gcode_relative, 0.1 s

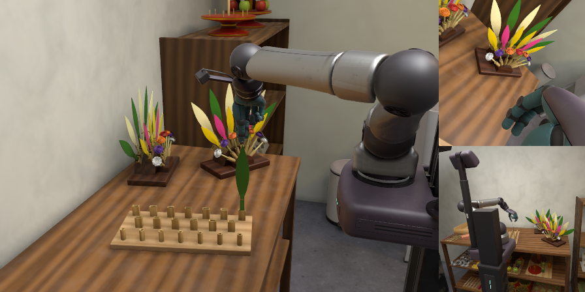R 403 6 259, 0 -1 -100, 20 -98 1, 21, tips 16 29 125, 24 65 125, 6 65 125, -10 40 67, -22 39 60. Base. Camera 155 998 619, 28 -89 -35, -96 -29 -1

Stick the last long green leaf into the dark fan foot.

G91 G1 X-0.7 Y0.5 Z-12.3 A0.4 B-0.1 C0.0 S20.4
